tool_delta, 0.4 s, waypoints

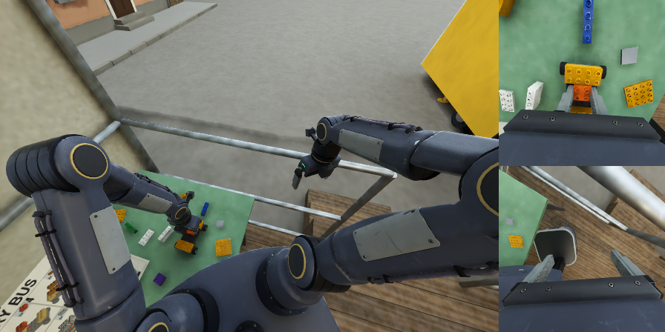R 211 510 340, 0 100 0, 94 0 34, 110. L -245 748 251, -1 100 0, 96 1 -27, 31. Base. Camera 805, 0 78 62, 100 0 0

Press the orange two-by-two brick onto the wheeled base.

R501500500500500500500 L499500507499500500470 B500500500
